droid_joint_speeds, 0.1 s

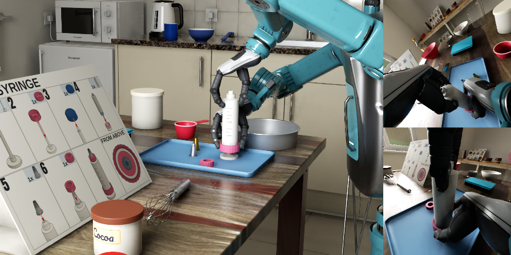R joints 68 33 -76 123 28 -59 93, 469 38 39, -9 60 -79, 99 17 1, 30, tips 17 15 124, 15 75 125, 6 45 63. L joints 135 12 -108 121 80 -88 127, 467 41 154, 0 0 -100, -94 -35 0, 35, tips 16 -22 124, 22 -72 125, 4 -72 125. Torso joints 168. Base. Camera 332 1497 429, 16 -96 -23, -99 -16 1

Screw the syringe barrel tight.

[0.00, 0.00, 0.00, 0.00, 0.00, 0.00, 0.00, 0.85, 0.000, -0.010, 0.000, -0.003, 0.010, 0.000, 0.000, 0.000, 0.000, 0.01, 0.81, -0.18, 0.40, -0.64, 1.38, -2.03, 0.79, 0.000, 0.000, 0.000, 0.000, 0.000, 0.000, 0.000, 0.000, 0.000, 0.001, 0.000, 0.000, 0.00]
